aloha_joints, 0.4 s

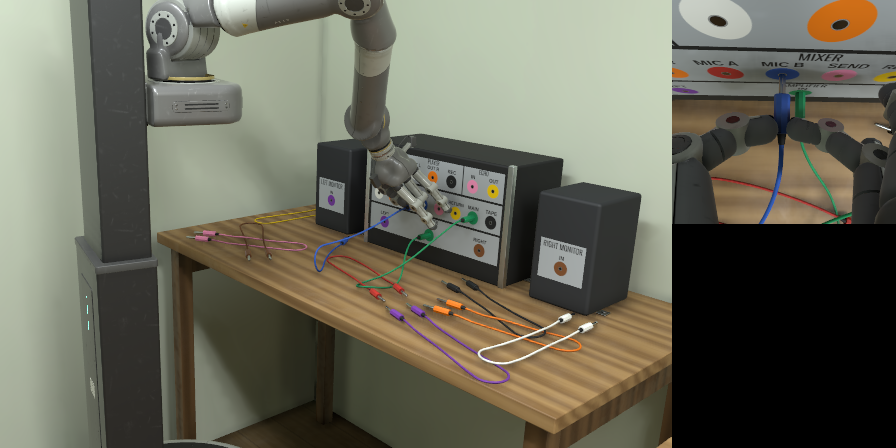R joints 55 72 47 121 40 -38 14, 621 -43 152, 56 11 -82, 19 -98 0, 7, tips 0 -18 158, 30 94 177, 0 12 161, -30 94 177. Torso joints 984. Camera -419 -1528 599, 47 84 -27, 88 -48 3
[0.962, 1.263, 0.822, 2.109, 0.691, -0.667, 0.243, 0.04, 0.000, -0.018, 0.158, 0.030, 0.094, 0.177, 0.000, 0.012, 0.161, -0.030, 0.094, 0.177, 0.984]

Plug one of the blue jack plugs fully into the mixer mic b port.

[0.946, 1.262, 0.823, 2.087, 0.711, -0.654, 0.229, 0.00, 0.000, -0.003, 0.148, 0.030, 0.094, 0.177, 0.000, -0.009, 0.148, -0.030, 0.095, 0.176, 0.985]
